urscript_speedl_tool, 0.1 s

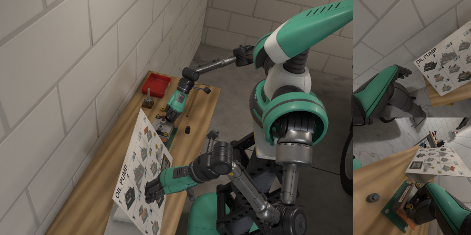R 90 1048 1152, -30 95 6, -18 0 -98, 3, tips 14 33 124, 16 58 125, 6 44 73, -10 40 64, -21 39 58. L 69 789 554, 0 100 0, 100 0 -9, 96, tips 15 12 123, 21 -106 124, 4 -106 125, -13 -107 122, -28 -104 102. Base. Camera 1132, 7 67 74, 99 -11 0

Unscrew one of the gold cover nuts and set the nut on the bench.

speedl(in_tool([0.006, 0.000, 0.003, -0.59, 0.02, -1.86]), a=5) # right
rq_move(255) # right
set_thumb([0.001, 0.012, -0.008]) # right
set_index([-0.002, -0.010, -0.008]) # right
set_middle([0.000, 0.002, -0.016]) # right
set_ring([0.000, 0.000, -0.018]) # right
set_little([0.005, 0.005, -0.012]) # right
speedl(in_tool([0.000, 0.000, 0.000, 0.00, 0.00, 0.00]), a=5) # left
rq_move(0) # left
set_thumb([0.000, 0.000, 0.000]) # left
set_index([0.000, 0.000, 0.000]) # left
set_middle([0.000, 0.000, 0.000]) # left
set_ring([0.000, 0.000, 0.000]) # left
set_little([0.000, 0.000, 0.000]) # left
set_base([0.000, 0.000, 0.00])
